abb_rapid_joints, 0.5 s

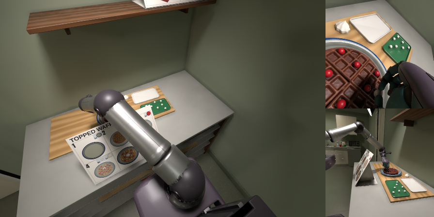R joints -22 68 1 57 -38 72 124, 654 128 68, 0 0 -100, 11 -99 0, 3, tips 17 33 107, 19 58 108, 6 44 66, -10 41 59, -22 41 54. Torso joints 745. Base. Camera 11 117 807, 56 -32 -76, -49 -87 0
MoveAbsJ [-22.3,67.6,1.0,56.6,-38.2,72.3,124.0], vmax, fine, tool0;
g_MoveTo 3.0;
Set_thumb [17.4,33.2,106.6];
Set_index [18.8,58.1,108.2];
Set_middle [6.1,44.3,66.2];
Set_ring [-9.8,41.4,59.3];
Set_little [-21.7,40.9,53.7];
Set_torso [745.3];
Set_base [0.0,0.0,0.0];

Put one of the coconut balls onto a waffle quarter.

MoveAbsJ [-27.2,77.2,1.7,40.7,-38.1,77.0,119.6], vmax, fine, tool0;
g_MoveTo 0.2;
Set_thumb [17.4,35.1,105.1];
Set_index [19.3,54.5,106.5];
Set_middle [6.1,44.4,66.2];
Set_ring [-9.8,41.5,59.1];
Set_little [-21.2,40.4,54.0];
Set_base [0.0,0.2,0.0];
